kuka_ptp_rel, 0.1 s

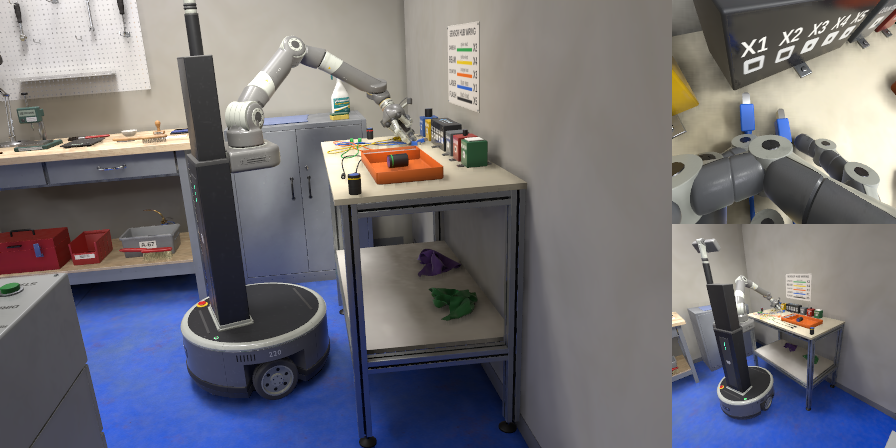R joints -39 51 -43 87 -26 53 145, 728 -58 879, 21 -63 -75, -80 -55 24, 16, tips 0 -16 167, 30 -51 59, 0 22 178, -30 -52 58. Torso joints 660. Base. Camera -406 -2128 1274, 33 89 -30, 93 -37 -8

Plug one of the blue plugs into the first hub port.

PTP_REL {A1 0.19, A2 0.12, A3 0.05, A4 -0.21, A5 0.05, A6 0.01, A7 -0.11}
